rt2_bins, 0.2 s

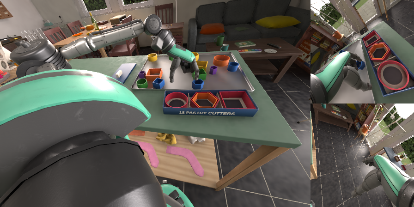R 461 -259 366, -1 0 -100, 100 0 -1, 96, tips 15 -12 123, 21 106 124, 4 106 125, -13 107 122, -28 104 102. L 406 361 84, -1 -2 -100, -80 60 0, 58, tips 15 2 124, 15 -96 125, 6 -44 74, -10 -40 66, -21 -39 59. Base. Head 57 40. Camera 118 71 355, 30 64 -70, 83 -54 -14

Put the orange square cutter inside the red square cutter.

0 128 128 128 128 128 128 0 128 128 128 128 128 128 128 128 128 128 128 128 128 128 128 127 143 128 129 130 155 103 128 128 128 128 128 128 128 128 128 128 128 128 128 128 128 128 128 128 128 128
